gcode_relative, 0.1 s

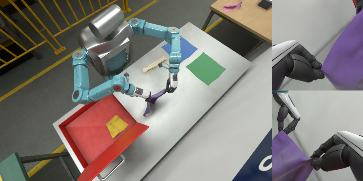R 624 -74 301, 22 15 -96, 79 56 27, 0, tips 16 48 123, 23 55 127, 4 43 123. L 643 96 216, 0 -33 -94, -93 35 -12, 0, tips 12 -42 125, 21 -48 125, 6 -50 127. Base. Camera 800 -259 1039, -33 21 -92, 62 78 -4

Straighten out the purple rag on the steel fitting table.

T1 G91 G1 X6.2 Y-0.1 Z-3.1 A-0.3 B0.0 C-2.9 S0.3
T2 G91 G1 X4.5 Y3.5 Z5.9 A1.6 B-1.4 C1.5 S0.0
